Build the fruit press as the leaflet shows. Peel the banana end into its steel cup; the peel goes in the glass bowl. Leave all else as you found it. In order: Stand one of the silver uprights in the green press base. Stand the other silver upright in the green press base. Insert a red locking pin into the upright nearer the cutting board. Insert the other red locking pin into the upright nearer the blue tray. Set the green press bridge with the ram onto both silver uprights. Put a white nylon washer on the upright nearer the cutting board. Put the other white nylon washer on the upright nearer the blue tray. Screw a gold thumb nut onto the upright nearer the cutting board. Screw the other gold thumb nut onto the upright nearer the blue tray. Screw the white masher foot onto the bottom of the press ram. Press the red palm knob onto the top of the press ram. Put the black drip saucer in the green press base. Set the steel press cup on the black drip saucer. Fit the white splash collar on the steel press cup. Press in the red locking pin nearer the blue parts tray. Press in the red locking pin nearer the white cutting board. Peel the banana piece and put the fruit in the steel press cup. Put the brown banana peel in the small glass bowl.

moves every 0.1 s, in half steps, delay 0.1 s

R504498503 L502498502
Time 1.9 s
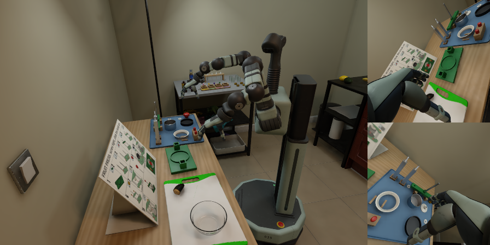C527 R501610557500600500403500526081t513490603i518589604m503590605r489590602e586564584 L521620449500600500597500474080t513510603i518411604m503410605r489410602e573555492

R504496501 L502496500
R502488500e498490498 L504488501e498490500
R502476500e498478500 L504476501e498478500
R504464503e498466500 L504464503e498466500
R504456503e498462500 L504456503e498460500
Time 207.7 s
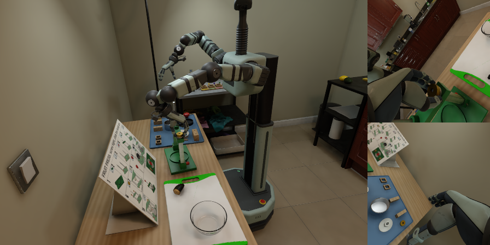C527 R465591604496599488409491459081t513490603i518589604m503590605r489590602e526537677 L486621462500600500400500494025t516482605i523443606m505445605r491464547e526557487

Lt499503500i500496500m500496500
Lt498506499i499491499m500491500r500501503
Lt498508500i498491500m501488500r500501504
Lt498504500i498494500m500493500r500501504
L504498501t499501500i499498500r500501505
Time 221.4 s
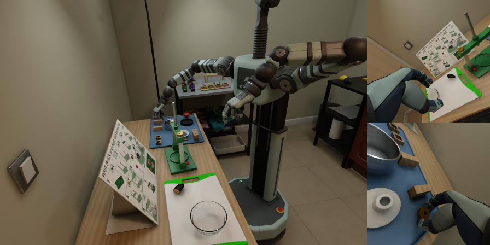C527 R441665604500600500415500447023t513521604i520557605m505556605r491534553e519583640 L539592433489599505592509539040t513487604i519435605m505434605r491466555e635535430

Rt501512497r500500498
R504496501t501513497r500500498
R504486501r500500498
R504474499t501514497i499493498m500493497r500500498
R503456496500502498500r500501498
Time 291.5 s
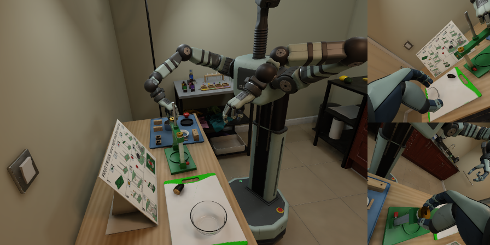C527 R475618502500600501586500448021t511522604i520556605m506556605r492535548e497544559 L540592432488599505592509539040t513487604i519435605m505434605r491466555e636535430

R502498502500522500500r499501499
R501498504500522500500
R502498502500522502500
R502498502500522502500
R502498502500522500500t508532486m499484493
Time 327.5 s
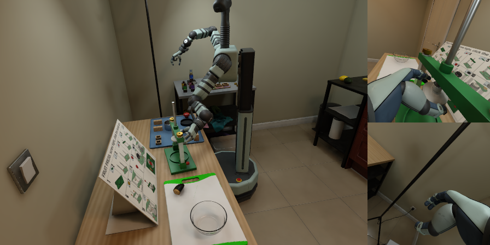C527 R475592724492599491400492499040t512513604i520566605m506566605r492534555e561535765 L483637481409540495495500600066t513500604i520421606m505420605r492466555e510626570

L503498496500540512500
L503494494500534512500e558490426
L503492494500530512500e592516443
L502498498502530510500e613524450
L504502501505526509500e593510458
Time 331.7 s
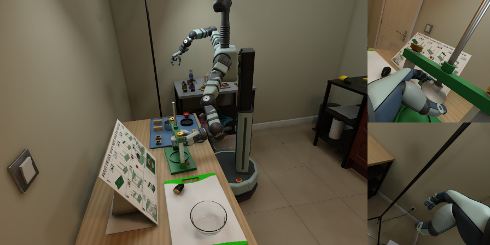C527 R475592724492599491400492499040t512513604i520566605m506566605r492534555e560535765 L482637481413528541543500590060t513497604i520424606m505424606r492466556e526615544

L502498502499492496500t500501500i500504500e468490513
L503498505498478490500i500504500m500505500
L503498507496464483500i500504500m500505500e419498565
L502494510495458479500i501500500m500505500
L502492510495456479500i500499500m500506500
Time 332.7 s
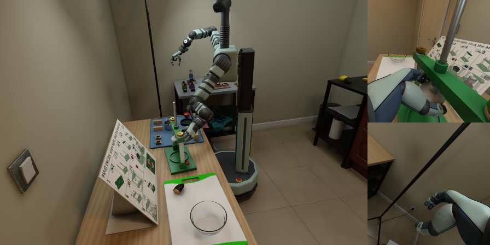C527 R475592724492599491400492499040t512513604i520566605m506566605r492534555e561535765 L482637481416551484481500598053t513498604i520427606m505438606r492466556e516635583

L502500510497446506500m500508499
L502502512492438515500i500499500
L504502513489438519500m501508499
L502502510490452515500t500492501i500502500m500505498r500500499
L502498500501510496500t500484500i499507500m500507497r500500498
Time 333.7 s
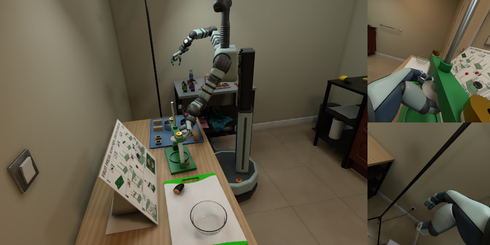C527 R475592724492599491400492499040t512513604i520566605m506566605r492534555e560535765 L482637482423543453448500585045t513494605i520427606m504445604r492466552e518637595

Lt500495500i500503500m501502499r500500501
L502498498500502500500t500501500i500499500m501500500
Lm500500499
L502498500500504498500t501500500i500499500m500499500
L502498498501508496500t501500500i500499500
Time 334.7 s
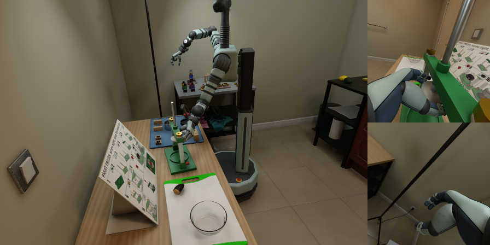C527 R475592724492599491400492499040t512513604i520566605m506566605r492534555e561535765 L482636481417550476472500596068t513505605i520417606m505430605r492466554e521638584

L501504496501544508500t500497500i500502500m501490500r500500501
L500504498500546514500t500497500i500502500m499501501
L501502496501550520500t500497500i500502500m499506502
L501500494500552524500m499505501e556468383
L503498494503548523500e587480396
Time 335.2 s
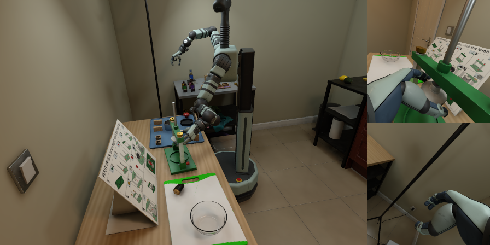C527 R475592724492599491400492499040t512513604i520566605m506566605r492534555e560535765 L482637481409541512512499599069t513501605i520420606m505419605r492466555e522628560

L503498496505546519500m500501500e605482409
L502500498506540517500e601470420
L502500500502524510500
hold
hold
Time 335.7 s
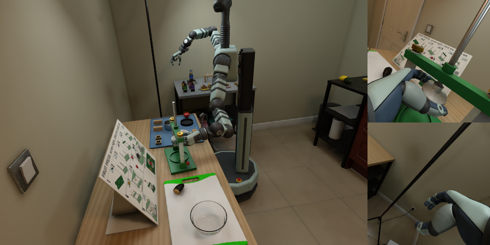C527 R475592723492599491400492499040t512513604i520566605m506566605r492534555e560535765 L482637480413528541543500590068t513501605i520420606m505420605r492466555e541623544

hold
L503500505m500501500
L505502505t500497500i500503500m500505500
hold
L502498502i500503500m500505500
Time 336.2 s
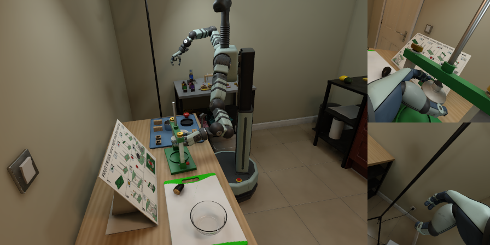C527 R475592724492599491400492499040t512513604i520566605m506566605r492534555e560535765 L482638481413528541543500590064t513499605i520422606m505423605r492466555e541623545

Lt500497500i500503500m500505500
Li500503500m500505500
L502498502t500498500i500503500m500505500
Lt500501500i500503500m500505500
Lt500503500i500503500m500505500
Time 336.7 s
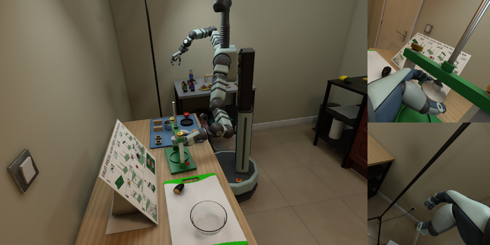C527 R475592724492599491400492499040t512513604i520566605m506566605r492534555e560535765 L482637481413528541543500590055t513496605i520426606m505430606r492466555e540623545

Li500504500m500505500
Li500499500m500505500
Lt500502500i500498500m500506500
Lt500502500m500505500
L506496501m500506500
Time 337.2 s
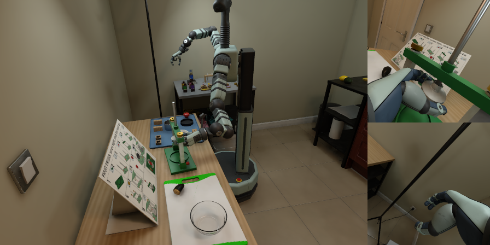C527 R475592724492599491400492499040t512513604i520566605m506566605r492534555e560535765 L482637481413528541543500590055t513500605i520426606m505438606r492466555e540623545

Lt500502500i500499500m500506500
Lm500506500e508502499
Lt500497500i500501500m500502499
Lt500488501i500505500m500505498r500500498
L502496502500500500500t501480500i499509500m500508496
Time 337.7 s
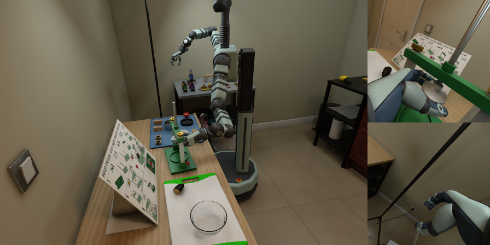C527 R475592723492599491400492499040t512513604i520566605m506566605r492534555e560535765 L483637481413528541543500590053t513500605i520425606m505443606r492466555e542624545

Lt501481499i499510499m500509496r500500497
L502496502i499510499
L502496502500500500500t501483499i499511500m500505499r500500498
Lt501482498i499512499m500505499r500500498
L504496503498498500500m500505500r500500498
L504496503498496498500r500500498e500510510
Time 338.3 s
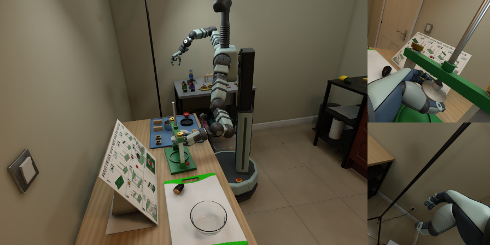C527 R475592724492599491400492499040t512513604i520566605m506566605r492534555e560535765 L482638481413528541543499590043t512494605i520428605m504449603r492466551e541624545

L504496503498494498500e500514514
L503496505497486493500r500499498e485526532
L503496507496470487500
L503494507495460481500
L503494509495456479500
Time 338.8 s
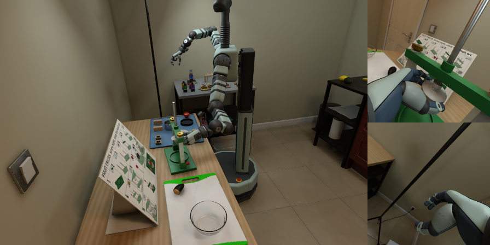C527 R475592724492599491400492499040t512513604i520566605m506566605r492534555e560535765 L482638481410535527528499596042t512494605i521428605m504450604r492465548e534632557

L503494509495454479500m501503498r500499499
L503492507497454479500
L503492507499458482500
L503492507498468488500t502480498i498515499m500507499r500499499
L505492505499478496500
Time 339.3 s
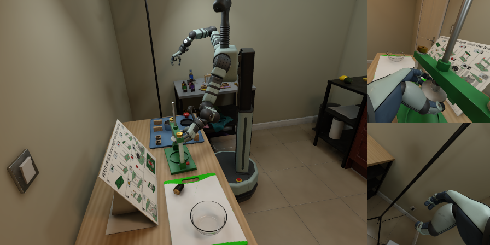C527 R475592724492599491400492499040t512513604i520566605m506566605r492534555e560535765 L482638482414551492490498599042t513493605i521428605m504449604r492464547e526639578

L504498501500504502500
Li497516499m501509497
hold
hold
hold
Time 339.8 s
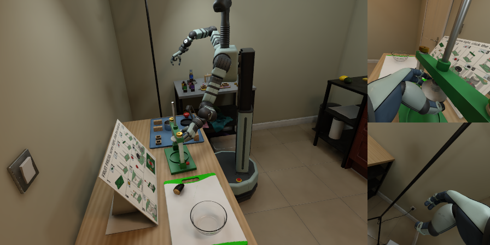C527 R475592723492599491400492499040t512513604i520566605m506566605r492534555e560535765 L482638482414550491489499599040t511493605i522429605m505450605r492464547e526639577

Lm500506498
Lt504485499i497510500m500506495
Lt503497502i497500502m499511485r500501502
Lt502508501i495489501m500515471r500501504
Lt502513499i493485498m501509466r500501504
Lt501513498i495488497m502503475r500501505
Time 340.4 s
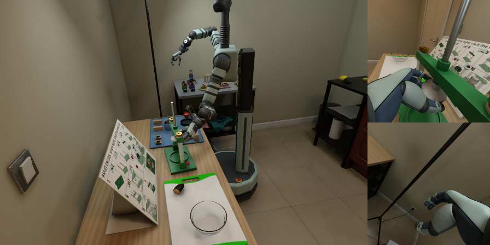C527 R475592724492599491400492499040t512513604i520566605m506566605r492534555e560535765 L482638482414551492490498599042t512496606i518421607m504461587r492465549e526639578

Lt500512497i496493497m501501482r500501505
Lm501502487
Lt500505499m500502488
Lt500502500m500502487
L516478498498502502500t500492501i500501500m500502485
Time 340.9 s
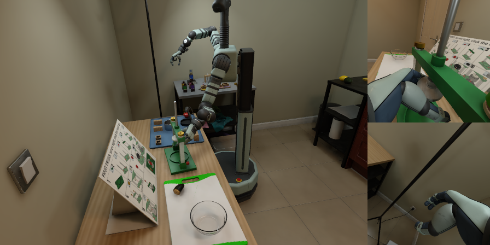C527 R475592723492599491400492499040t512513604i520566605m506566605r492534555e561536765 L481640482414551493490498599060t512511603i513415605m504461574r492466555e526639578

L519474495499516508500t500490501i500505500m501502487e501484454
L524468491498532514500t500492501i499504500m501502489e523478416
L530462488497540518500t500499501i500499500e546472396
L532460489497542520500t500494501i500502500e567468393
L526462490501544520500t500486501i500510501r500500498e580462397
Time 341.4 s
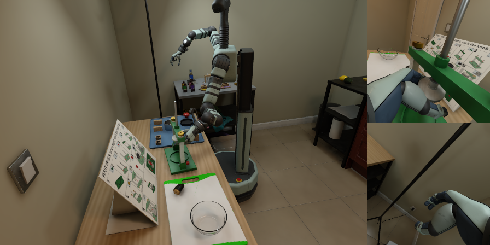C527 R474592723492599492400492499040t512513604i520566605m506566605r492534555e561536766 L482639482410542513513497599049t513502605i513420606m504462575r492466555e534635562

L520466491503544521500t501478500i501518501e586450398
L516468490501542520500t501482499i501516500r500500498e580434401
L514470490500526514500t501486498i500512499r500500498e553442429
Lt502490499i501507499r500500498
Lt502496500i500502500r500500498
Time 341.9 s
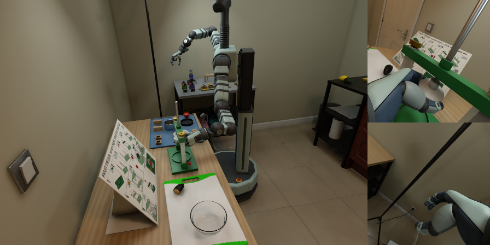C527 R475592723492599491400492499040t512513604i520566605m506566605r492534555e561536766 L483638482414527543544498590030t510490605i513431607m505462573r492466552e549625545

L511470494496500499500t503499500i501498500r500500498
Lt503502500i500496500r500500498
Lt503503500i500496499r500500498
Lt502502500m500500494r500499499
L511472494t500499500i500501500m500501498r500500501
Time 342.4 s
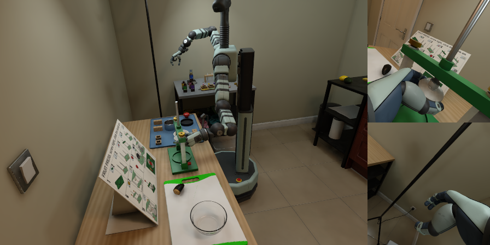C527 R474592723492599491400492499040t512513604i520566605m506566605r492534555e561536766 L483638482414527543544498590036t511493605i513426606m505462572r492466549e549625545

L511476494t499498500m500501500
L511478494t499499500m500500499e511494492
L509482495t499500500i500500501e513494492
L507484495i500499500m500501498e511494494
L507488495t500502500i500497500e509494493
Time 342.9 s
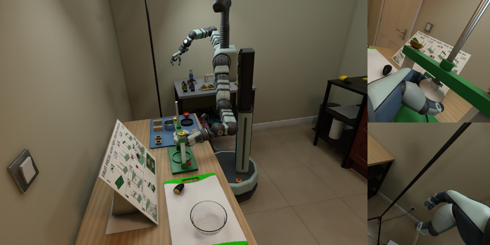C527 R475592723492599491400492499040t512513604i520566605m506566605r492534555e561536765 L484638482414527543544498590036t510493605i513426607m504461575r492466550e551625544

L509490495t501508500i500494500m500501495r500500501e511494494
L511492494t502512500i499492500m501502490r500500503e513494494
L513492492t502508500m501500488r500501504e513494494
L515490492m501501489e513492492
L518488491t501499500i500499499m501501491r500500502e515490492
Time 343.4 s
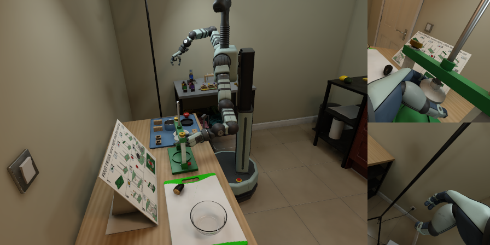C527 R475592724492599491400492499040t512513604i520566605m506566605r492534555e561535765 L484639481414527543544499590050t512504605i513419606m505462568r492466554e554624543

L517490494i500499499m501500492e515490492
L513490496m501500492r500500501
Lm500500495
Lm499501502
hold
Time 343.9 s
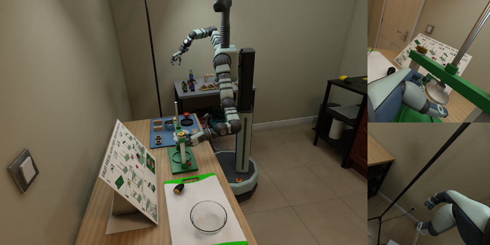C527 R475592724492599491400492499040t512513604i520566605m506566605r492534555e560535765 L487637479414528542544499590047t512503605i513422607m506463558r492466555e556622542

Lm500501504
Lm500500502
hold
hold
hold
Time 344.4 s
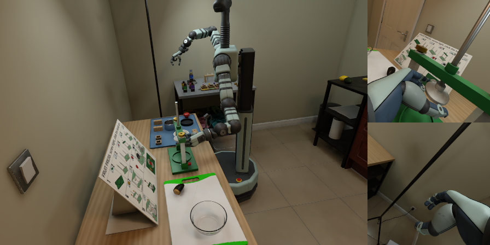C527 R475592724492599491400492499040t512513604i520566605m506566605r492534555e560535765 L487637479414528543544499590047t512503605i513422607m505463562r492466555e556622542

hold
L497498506496500497500t500498500i500496499
L493496509495498495500t500496500i500497499
L495496509i500498499
L499496508498498498500t500496500i500498499
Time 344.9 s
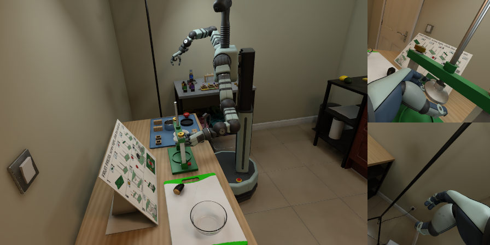C527 R475592723492599491400492499040t512513604i520566605m506566605r492534555e560535765 L486637480414531541543500590044t512499605i513422607m505463561r492466555e555624544

L499496508498496498500t500497500i500497499
L499496506499492496500t500497499i500496498
L499496508496476489500t500497500i500492498
L498496510495460481500t500496500
L500494514493448477500t500498500i500495499
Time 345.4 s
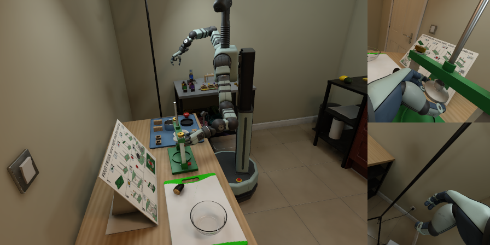C527 R475592723492599491400492499040t512513604i520566605m506566605r492534555e560535765 L486638480412539525527500596042t512496604i513419606m505463561r492466555e553633553

L498492512496440475500t500493500i500504501m500501500r500500499
L496492512497436477500t501485499i500513502m500500498r500500498e450548606
L496492512500442490500t502479498i501519502m500500497r500500497e446534601
L497496510500450500500e452522590
L499498504499452506500t504481498i501512500m500500498r500500498e467512572
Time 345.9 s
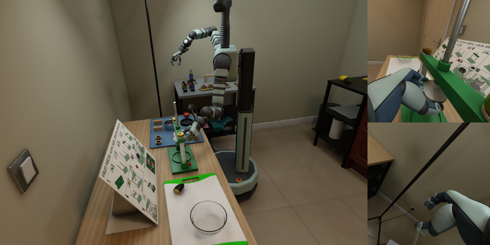C527 R475592724492599491400492499040t512513604i520566605m506566605r492534555e560535765 L486637482417550478474501597033t509491604i513428608m505463558r492466552e541644578

L499498504496448514500t505481498i501513499m500500498r500500498e461506567
L501500504491446519500m500500498r500500498
L499502506487440522500m500500498r500500498
L499502506482434524500t507480497i501514499m500500498r500500498
L499500506485446518500
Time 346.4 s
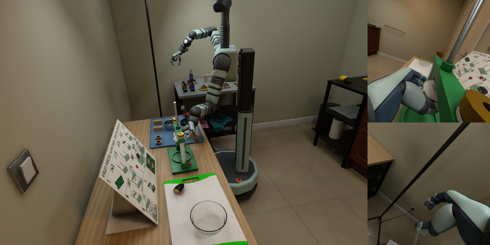C527 R475592724492599491400492500040t512513604i520566605m506566605r492534555e560535765 L485637482428533439435500576029t508488604i513430607m505463556r492466550e529643593

L501496504493472509500t507481497i500514498m500500498r500499498
Lt505483497i501513498m500500498
Lt505477495i502521494m500499498
L504496503500500500500r500499499
L504496503
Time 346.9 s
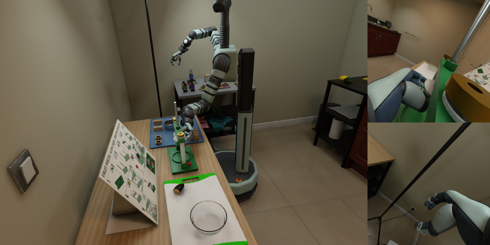C527 R475592723492599491400492499040t512513604i520566605m506566605r492534555e561535765 L485638482435529430427500568008t508473602i512442604m505462553r492465548e525641595

Lt506484496
Lt505489497i502509498r499499499
Li502509498
Lt505493499i501507499r500499500
Lt504509503i500495502m500500502r500501503
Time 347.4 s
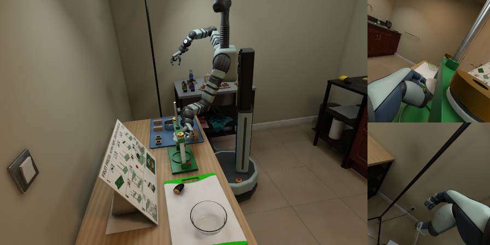C527 R475592723492599491400492499040t512513604i520566605m506566605r492534555e561535765 L485639482435529430427500568000t508464601i513447603m505462553r491464547e525641595

Lt504529505i499480503m500503506r500500506
Lt505535503i500475502m500501508r500502507
Lt507534500i501476499m500500507r500502506
Lt509524497i501488499r500501503
Lt505512498i500497500r500500502
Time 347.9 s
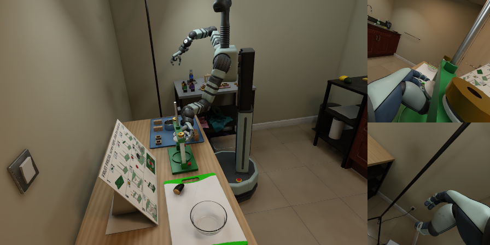C527 R475592724492599491400492499040t512513604i520566605m506566605r492534555e560535765 L486637482435528430427501568050t513504604i513419605m505463561r491466555e525641595

Lt500499500m500500502
Lt498494501m500500502
Lt498494501i500501500m500500502
Lm500500502
hold
hold
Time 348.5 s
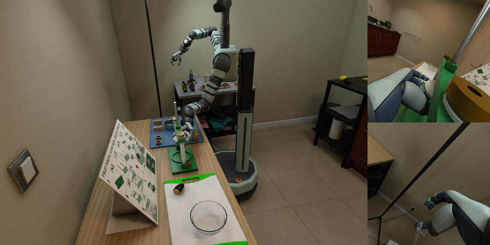C527 R475592724492599491400492499040t512513604i520566605m506566605r492534555e560535765 L486638482435529430427500568047t513502604i513420606m505463563r491466556e525641595

L505492493507526491500
L506484487515554482500
L508480485513562478500m500500501e580522441
L506480487509558479500e568512436
L502494490507552479500e548500438
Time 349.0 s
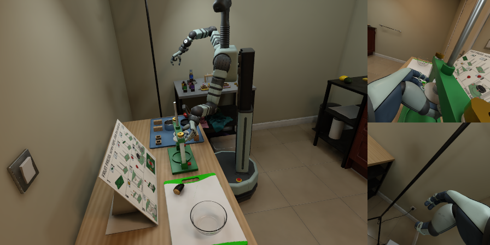C527 R476592724492599491400492499040t512513604i520566605m506566605r492534555e561535765 L486635481419546465461501592047t513501604i513420606m505464563r491466556e538645585

L501500492502550486500e536492437
L501502492499548494500e539488431
L505504495500548500500m500499500e545482420
L505506493498558512500m500499500
L503508490501566522500e546452398
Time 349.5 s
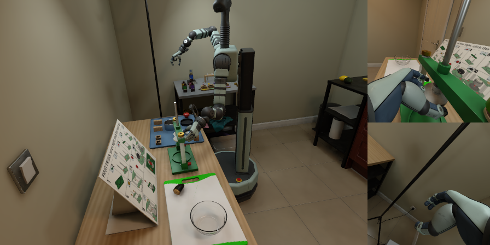C527 R475592724492599491400492499040t512513604i520566605m506566605r492534555e560535765 L487636480413549498500503600047t513501604i513420606m505463562r491466556e549641567

L501506492502564529500e554440397
L501502494504556525500e557430402
L501502496505548521500m500501500e546420408
L502500498504530515500
hold
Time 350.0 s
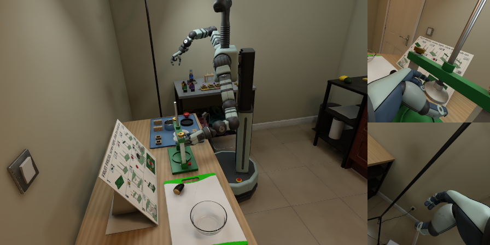C527 R475592723492599491400492499040t512513604i520566605m506566605r492534555e560535765 L486637480414530540544504590047t513501604i513420606m505464562r491466556e560624543

L502500502
Lm500499501
hold
hold
hold
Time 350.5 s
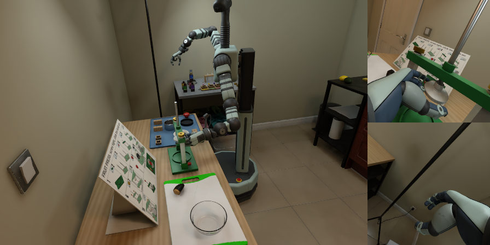C527 R475592724492599491400492499040t512513604i520566605m506566605r492534555e560535765 L486637480414530541544505590047t513501604i513420606m505463562r491466556e560624543

L500498502
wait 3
L504498503500500498500t500496500i500502500
L508496503t500494500i500504500
L508496501500498498500
Lt500495500i500504500
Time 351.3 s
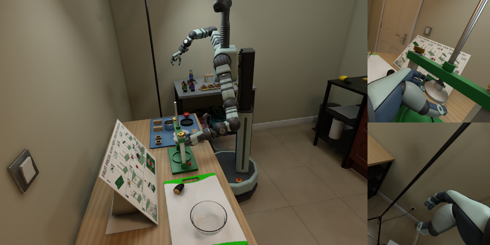C527 R475592724492599491400492499040t512513604i520566605m506566605r492534555e560535765 L487637480414531541544504590041t513497604i513423606m505463562r491466556e561624543

L502498502498496498500t500495500i500504500
L501498504499490496500t500499500i500504500
L503496507496474489500t500501500i500504500
L503494509493458481500t500496500i500503500e469570582
L502492512494446475500t500488500i500508500m500500498r500500498e457570597
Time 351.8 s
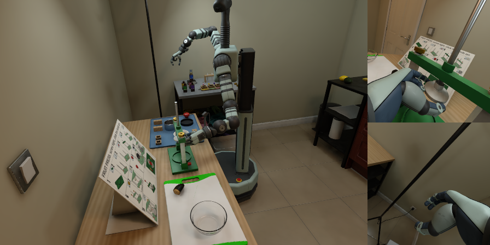C527 R475592723492599491400492499040t512513604i520566605m506566605r492534555e560535765 L487637480412537528532504595038t513496604i513427606m505463563r491466556e558633553

L502490512496436473500t502481499i501514499m500500497
L502490512499436480500t502481499i501516499r500500497
L502492510499442492500t503480498i501516498m500500497e447536595
L501494508500450502500i501517498r500500498e442524588
L499496508497452508500m500500497r500500498e439512582
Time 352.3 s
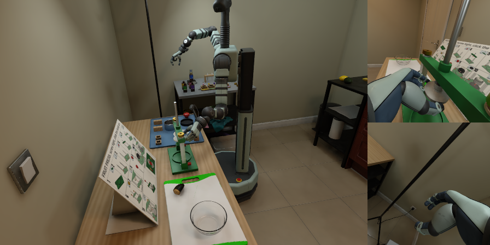C527 R475592724492599491400492499040t512513604i520566605m506566605r492534555e560535765 L487636482416551482481504598034t511493604i513429605m505463559r491466553e546645578

L501496508494450513500r500500498e431502579
L500498510491446519500e422492573
L501500508489454517500t506481498m500500498r500500498e435488553
L499500504490466511500e457488532
L500498502491474507500
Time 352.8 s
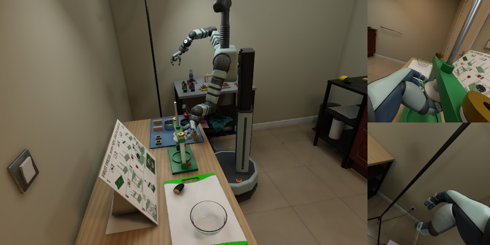C527 R475592724492599491400492499040t512513604i520566605m506566605r492534555e560535765 L487636483425538446443503582034t510492604i512429605m505463556r491466550e530644593

L502498502493476507500m500500498r500499498
L500498502493476509500
L500498502493478509500
L498498502495484505500
Lt506481498m500499499r500499499
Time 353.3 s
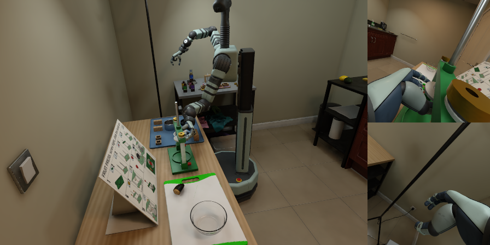C527 R475592724492599491400492499040t512513604i520566605m506566605r492534555e561535765 L487636483435529430428504569034t511493604i512429605m505463553r491465548e523641597

hold
hold
Lt504489499i501510499
L502496498500502500500t501498500i500502500
Lt500501500i500499500
L504498499500504500500
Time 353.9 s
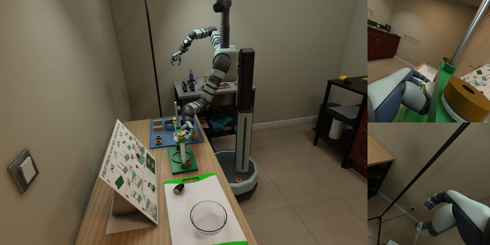C527 R475592724492599491400492499040t512513604i520566605m506566605r492534555e561535765 L486636483435529429427504568036t510494604i512428605m505462553r491464547e523641597

L506500499502508498500i500499500
L509502497505514495500t501500500
L509500493510534487500t501503500i501496500
L508496487515554480500t501507500i500493500m500501504r500501504
L510494487513560478500t501507500i500495500m500500505r500502505e583520436
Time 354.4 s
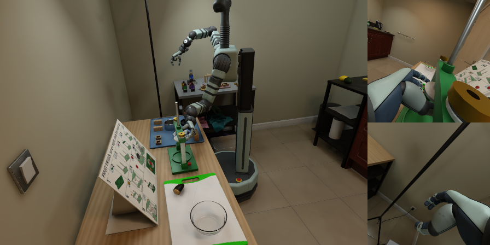C527 R475592724492599491400492499040t512513604i520566605m506566605r492534555e561535765 L487636483424539448445505584042t511498604i513423605m505462553r491464548e532644592

L508496487511556479500t501504500m500500505r500502506e574510428
L506500489509552483500t501501500m500500505r500501504e560498424
L503500490503548492500t501499500m500501504r500500503e551488419
L503502492502548500500m500501504r500500502e551480415
L503504492501552508500e544472412
